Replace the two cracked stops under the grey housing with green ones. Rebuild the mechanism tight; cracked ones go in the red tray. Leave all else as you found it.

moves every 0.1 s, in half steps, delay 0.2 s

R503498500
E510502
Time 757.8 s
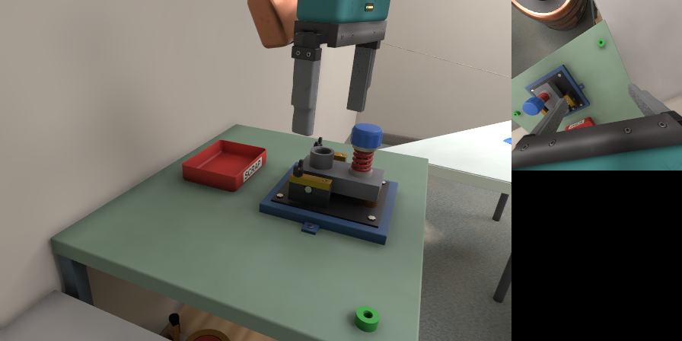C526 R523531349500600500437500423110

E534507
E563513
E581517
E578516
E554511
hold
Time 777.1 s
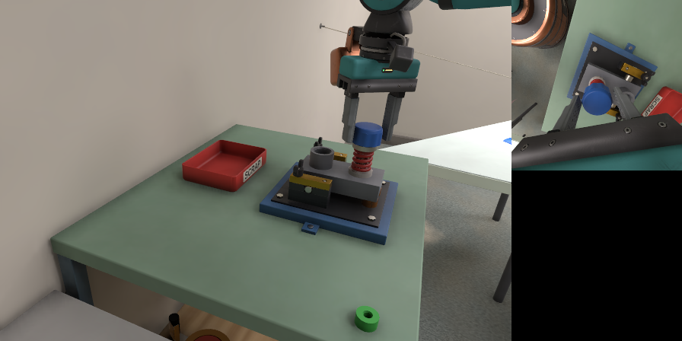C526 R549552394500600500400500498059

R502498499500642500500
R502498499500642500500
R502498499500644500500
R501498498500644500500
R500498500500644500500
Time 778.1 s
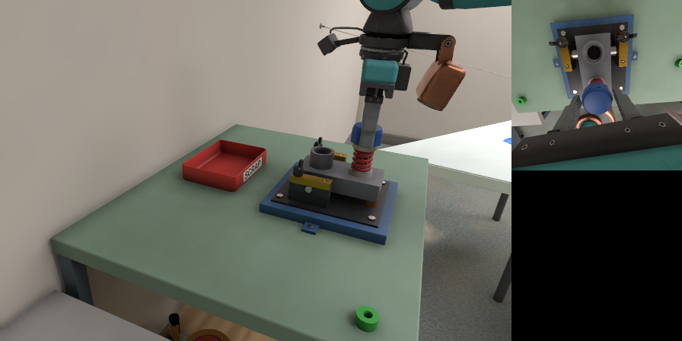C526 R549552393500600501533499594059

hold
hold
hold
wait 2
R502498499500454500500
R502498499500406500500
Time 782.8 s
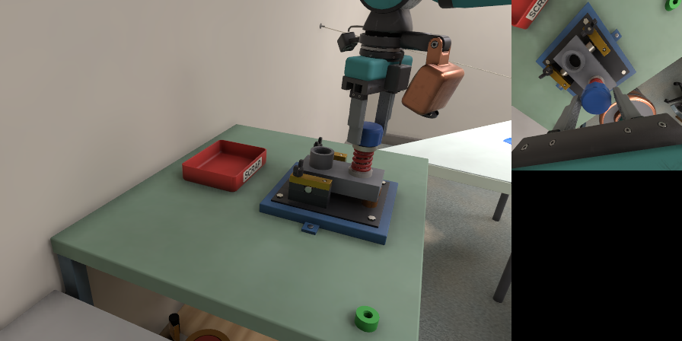C526 R549552394500600500582500558059

R503498499500644500500
R502498498500644500500
R502498500500644500500
R502496499501644502500
R502496499501644502500
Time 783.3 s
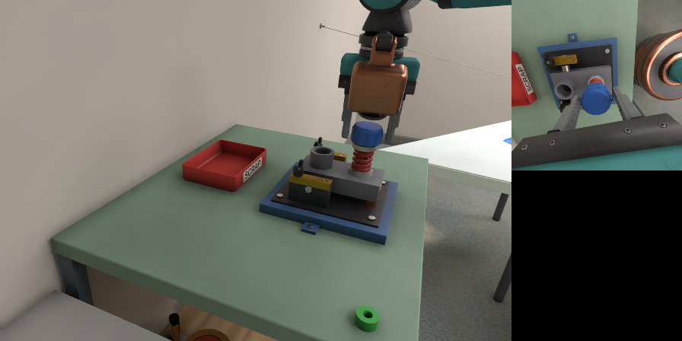C526 R549552394501600500592499461059

R502496499501644502500
R501498498500644500500
R501498498500644500500
R502498499500644500500
R502498498500644500500
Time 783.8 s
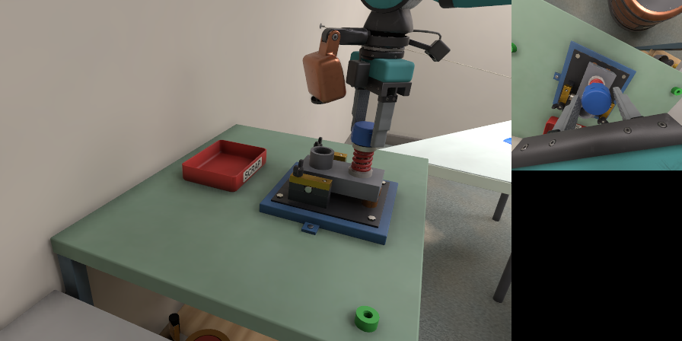C526 R549552394500600499502499400059

R502498500500644500500
R502498499500642500500
R502498499502642499500
R501498499501644499500
R501498498500644500500
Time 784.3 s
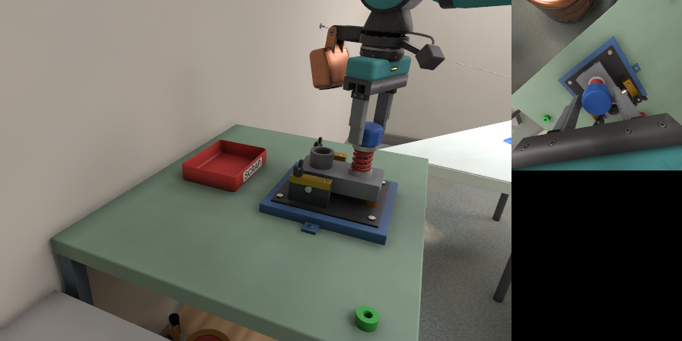C526 R549552394500600500415500448059

R500498500500644500500
R502498500500644500500
R502498500500644500500
R502498499500644500500
R502496499500644500500
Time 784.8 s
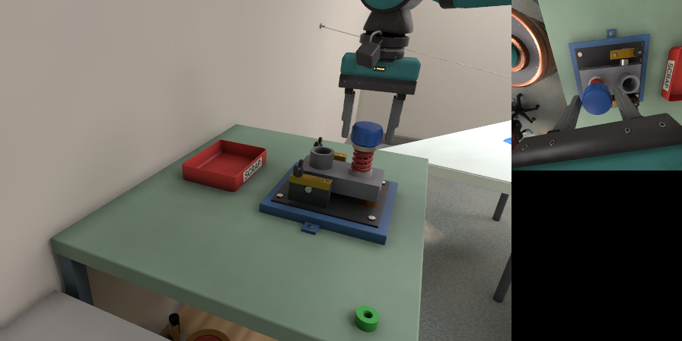C526 R549552394500600500408500539059

R502496499500642500500
R501498498500642500500
R501498498500644500500
R502498499498636500500
R502498500498598500500
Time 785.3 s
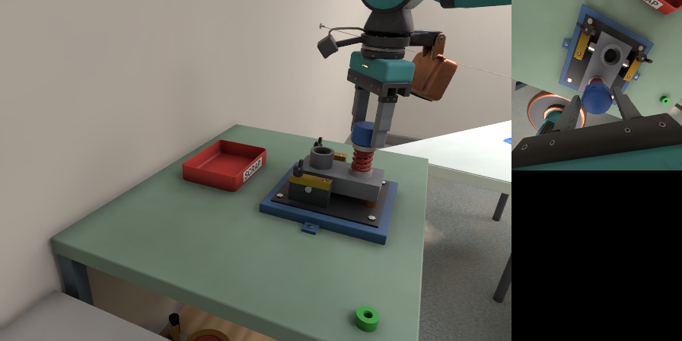C526 R549552394500600500487499599059

R502498500
R502498499500516500500
R501498497500502500477
hold
R502498499500500500500
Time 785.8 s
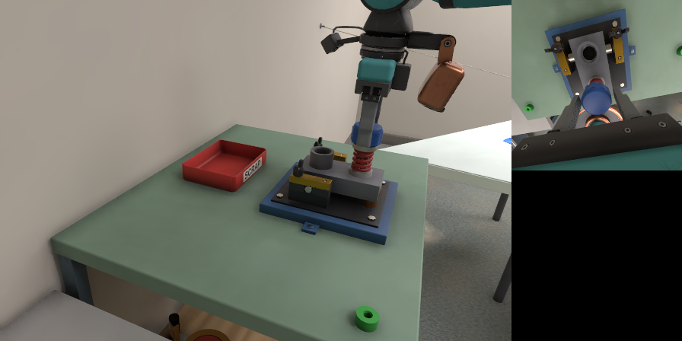C526 R549552394500600500540500592058

hold
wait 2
R502498499500454500500
R502498499500406500500
R502496499500368500500
R502496498500358500500
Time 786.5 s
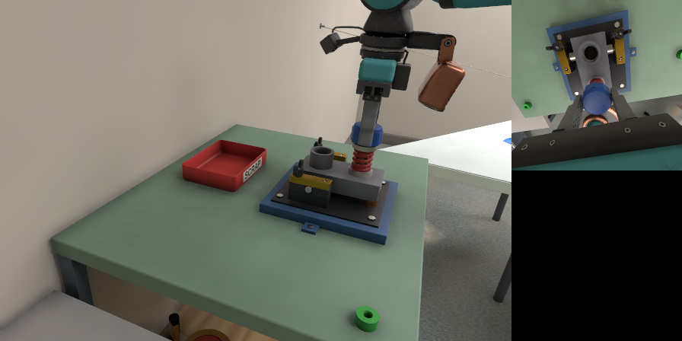C526 R549552394500600500529500596049

R502496498500358500500
R502498498500356500500
R501498498500356500500
R502498497500356500500
R503498497500356500500
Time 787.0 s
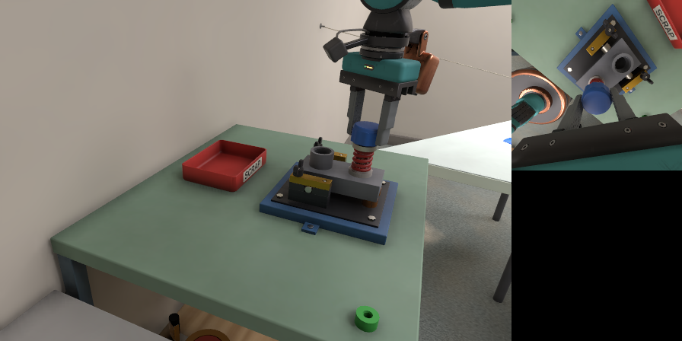C526 R549552394500600500426500567049

R502496496500356500500
R503496497500356500500
R504496496500356500500
R502496496500356500500
R503496497500356500500
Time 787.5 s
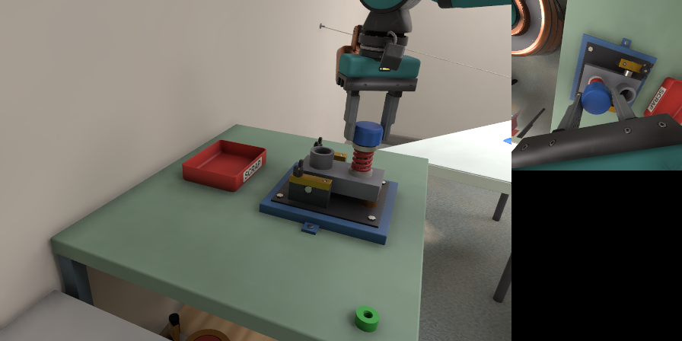C526 R548552394500600500402500480049

R504496498500356500500
R504496496500356500500
R505496496500356500500
R505498498500356500500
R505498497500356500500
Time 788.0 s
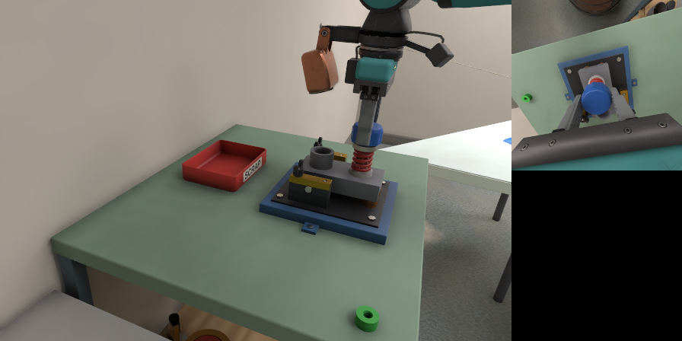C526 R548552394500600500469500405049

R504498498500356500500
R504498499500356500500
R505496498500358500500
R504496498500358500500
R504496499500356500500
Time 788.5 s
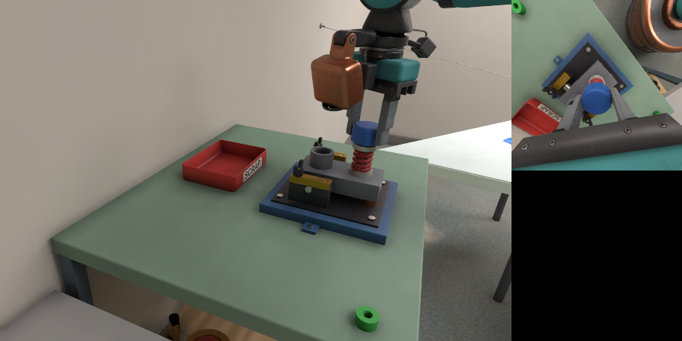C526 R548552394500600500574500433049

R504496500500356500500
R504496499500356500500
R504496500500356500500
R504496500500364500500
R503496499500402500500
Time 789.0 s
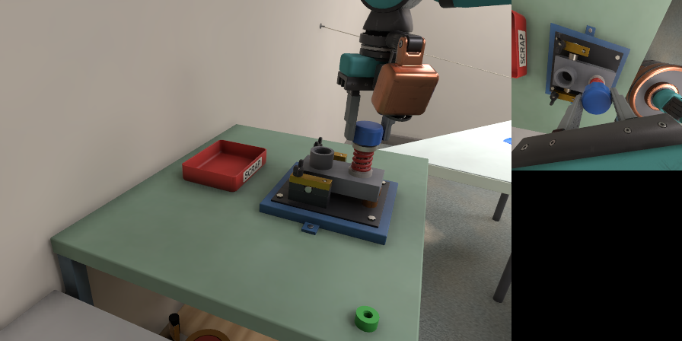C526 R549552394500600500595500530049

R503498499
hold
hold
hold
R503498500500500500510
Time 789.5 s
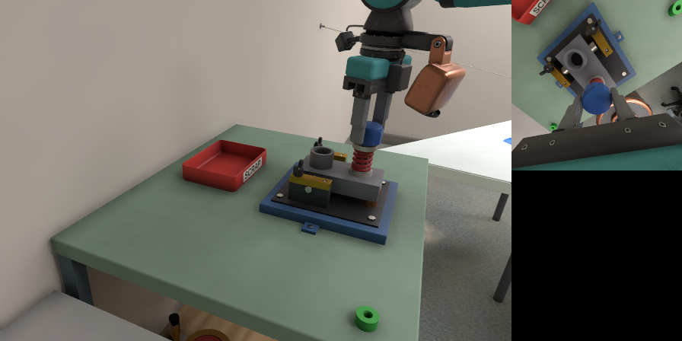C526 R549552394500600500574500567049

hold
hold
hold
R501496499500506500500
R501496499500538500500
R501496499500576500500
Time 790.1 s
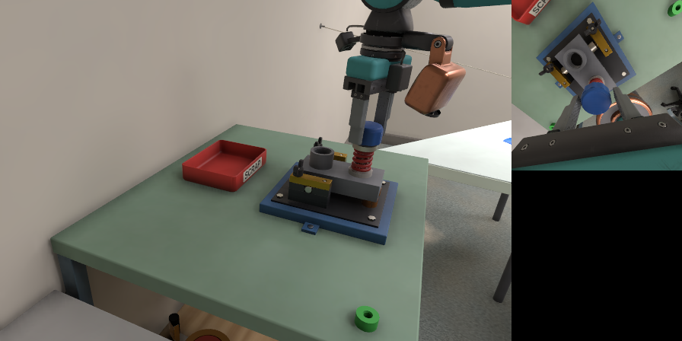C526 R549552394500600500574500567059

R501498498500606500500
R501498498500618500500
R501498498500622500500
R502498498500622500500
R502498500500622500500
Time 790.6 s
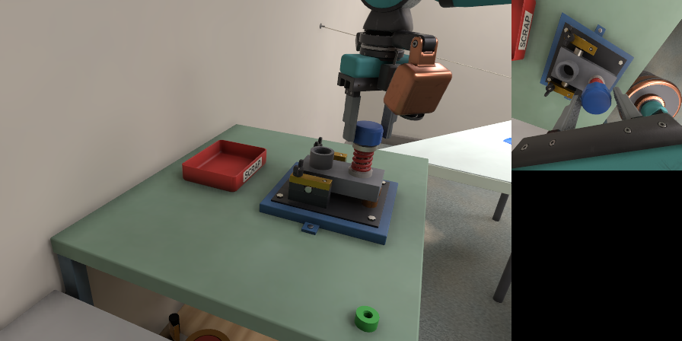C526 R549552394500600500597500522059

R502498500500620500500
R502498499500620500500
R502498499501620502500
R502496499501622502500
R501496499501614501500
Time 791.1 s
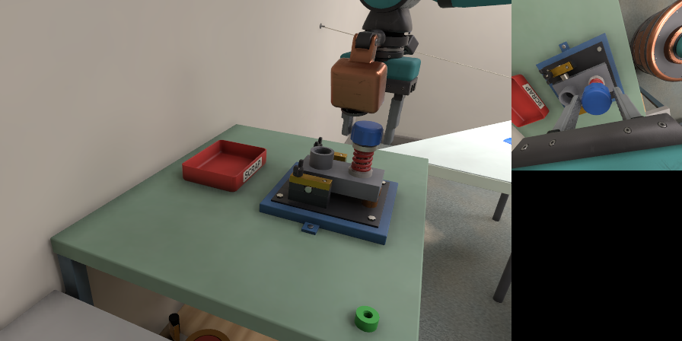C526 R549552394501600500573499432059

R501498498500582500500
hold
R502498499500514500500
R502496498500502500477
hold
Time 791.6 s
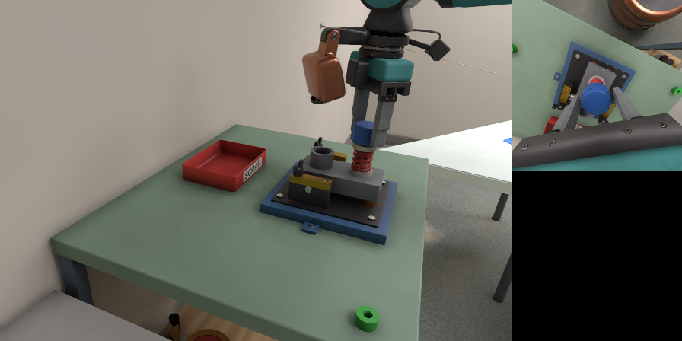C526 R549552394500600500520500402059

hold
R502498498
hold
hold
R502498498500460500500
R502496498500422500500
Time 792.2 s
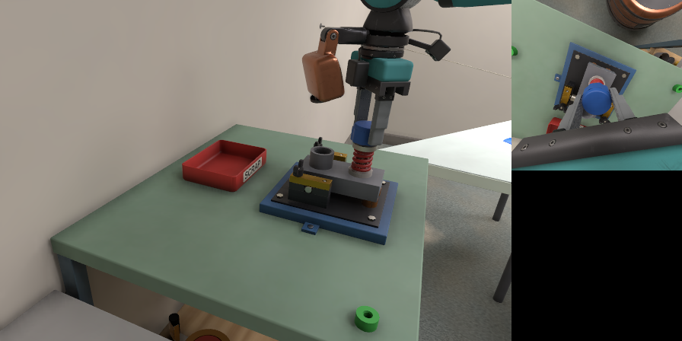C526 R549552394500600500519500402048

R502496499500390500500
R503496497500380500500
R502494497500378500500
R503494497500378500500
R503494497500380500500
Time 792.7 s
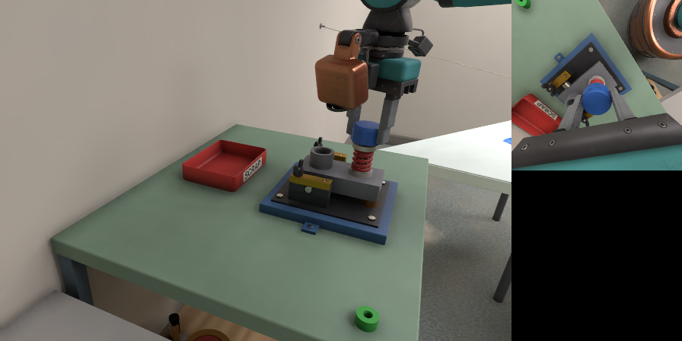C526 R549552394500600500578500437048

R503492496500380500500
R503492497500378500500
R504492497500378500500
R504492496500378500500
R503490496500386500500
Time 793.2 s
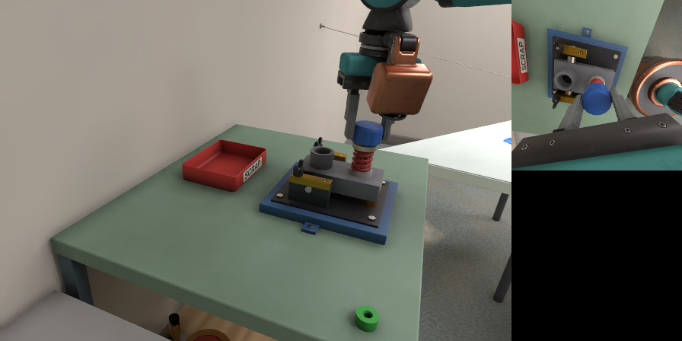C526 R548552394500600500598500520048

R503490497500418500500
R504494498498456499500
hold
hold
hold
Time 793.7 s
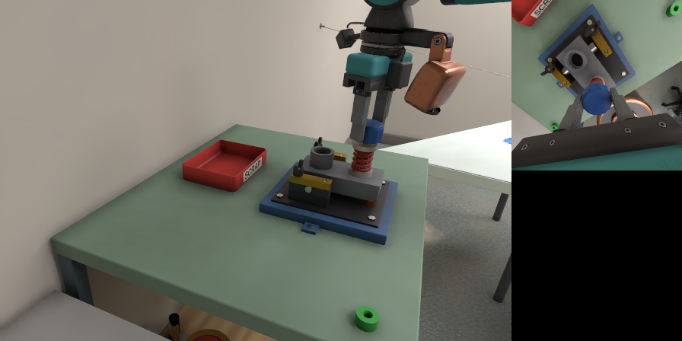C526 R549551394500600500574500567048

R503484497
R503470497
R503452497
R504446501500504500500
R512458511500514500500
R525476523500532500500
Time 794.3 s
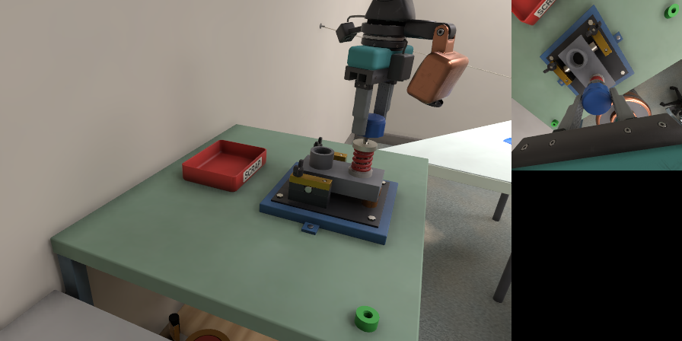C526 R549547393500600500574500568048

R548494545500564500500
R570506566500592500500
R588534585500614500500
R594566591500622500500
R596598590502624499500
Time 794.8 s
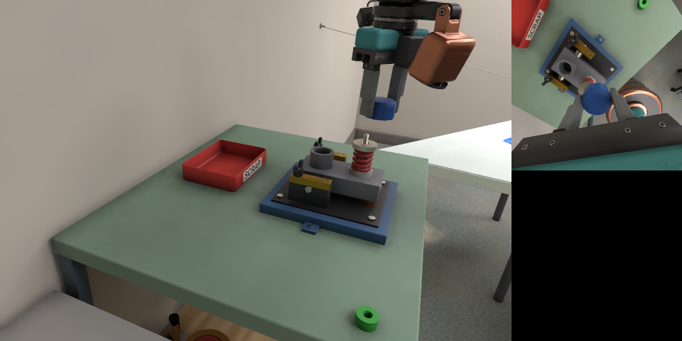C526 R555543400500600500591500542048

R591614586502620498500
R575622571502600498500
R556622551500572500500
R532614527500540500500
R515600510
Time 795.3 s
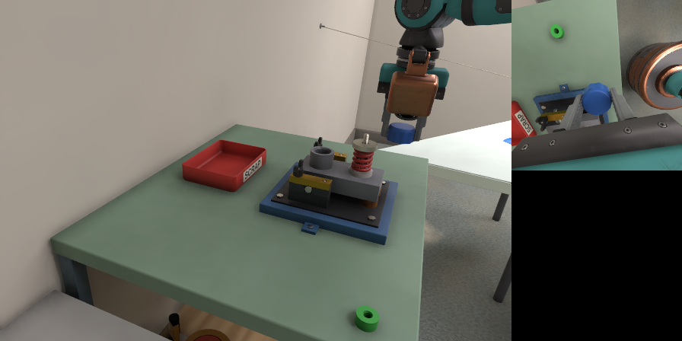C526 R575564420500600499588499453048

R503572501
R501548497
R501522497
hold
hold
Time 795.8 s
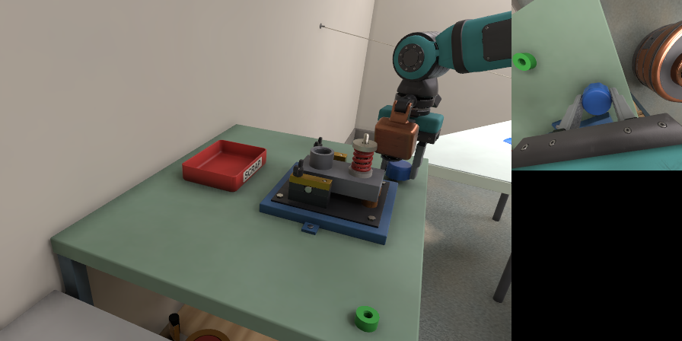C526 R577581422500600499582499443048

hold
R500498500500502500518
hold
hold
hold
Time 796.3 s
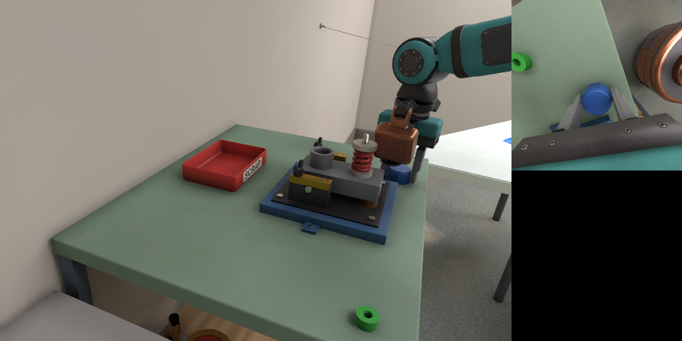C526 R578583422500600499582499443066

R500496497
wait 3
R502482499
R502462499
R500428497
R498400494501504502500
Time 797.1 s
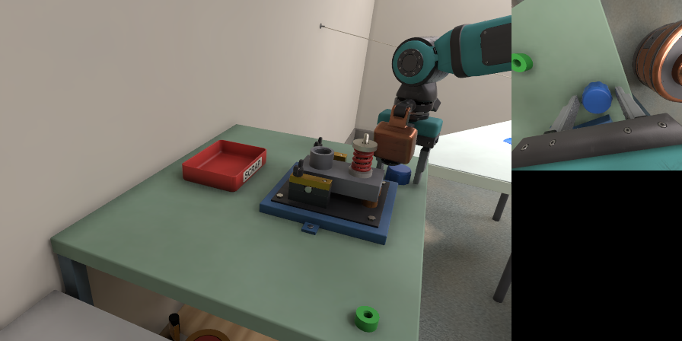C526 R577582422500600499582499442066

R486380483503520500500
R471372469502540499489
R450372450500566500500
R436376437500588500500
R427388426500602500500
